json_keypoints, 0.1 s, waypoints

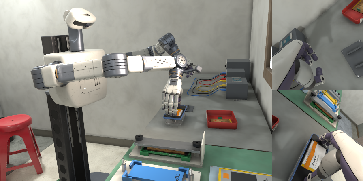R 564 78 877, 1 -3 -100, 25 -97 3, 96, tips 15 -14 122, 21 105 124, 4 106 125, -12 107 122, -29 104 102. L 484 344 961, -5 -1 -100, -95 -29 6, 11, tips 17 -29 106, 18 -65 108, 6 -43 74, -10 -41 66, -21 -39 59. Base. Camera 1006 -835 1235, -57 79 -25, 82 57 -5
{"right": {"points": [562.1, 81.4, 996.6, 549.4, 134.3, 874.9, 578.2, 21.9, 878.4], "thumb": [14.8, -13.5, 122.4], "index": [21.2, 105.5, 124.1], "middle": [4.3, 106.3, 124.5], "ring": [-12.5, 106.8, 121.5], "little": [-28.5, 104.5, 102.2]}, "left": {"points": [490.9, 345.8, 1080.3, 469.7, 339.7, 961.4, 498.9, 348.6, 959.7], "thumb": [17.3, -28.6, 106.4], "index": [17.5, -64.9, 107.5], "middle": [6.3, -43.5, 74.3], "ring": [-9.6, -40.6, 65.9], "little": [-21.3, -39.2, 59.2]}, "base": [0.0, 0.0, 0.000]}

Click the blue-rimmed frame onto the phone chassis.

{"right": {"points": [563.6, 80.9, 986.4, 549.7, 134.6, 865.2, 579.2, 22.4, 867.7], "thumb": [14.8, -10.4, 123.4], "index": [21.1, 105.9, 124.7], "middle": [3.2, 106.3, 126.5], "ring": [-12.5, 107.0, 121.5], "little": [-28.5, 104.8, 102.3]}, "left": {"points": [493.1, 345.8, 1080.0, 471.7, 339.6, 961.1, 500.9, 348.6, 959.3], "thumb": [17.4, -28.8, 107.2], "index": [17.9, -65.2, 107.8], "middle": [6.3, -43.6, 74.6], "ring": [-9.6, -40.6, 66.0], "little": [-21.1, -38.9, 58.8]}, "base": [0.0, -0.2, 0.000]}
